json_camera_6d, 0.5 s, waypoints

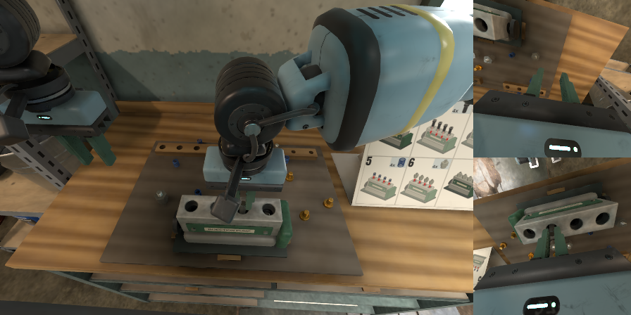R 11 82 358, 0 67 74, -100 -3 3, 11. L -253 0 353, 0 67 74, -100 -3 3, 33. Base. Head 3 48. Camera 472, 0 -67 -74
{"right": {"position": [0.011, 0.082, 0.358], "rotation": [-0.044, 0.741, -0.670, -0.999, -0.033, 0.028], "gripper": 0.011}, "left": {"position": [-0.253, 0.000, 0.353], "rotation": [-0.046, 0.744, -0.667, -0.999, -0.033, 0.031], "gripper": 0.033}, "base": [0.000, 0.000, 0.000], "head": [0.056, 0.839]}

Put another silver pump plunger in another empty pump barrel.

{"right": {"position": [0.011, 0.089, 0.366], "rotation": [-0.044, 0.742, -0.669, -0.999, -0.034, 0.028], "gripper": 0.000}, "left": {"position": [-0.253, 0.000, 0.353], "rotation": [-0.046, 0.744, -0.667, -0.999, -0.033, 0.031], "gripper": 0.033}, "base": [0.000, 0.000, 0.000], "head": [0.055, 0.839]}
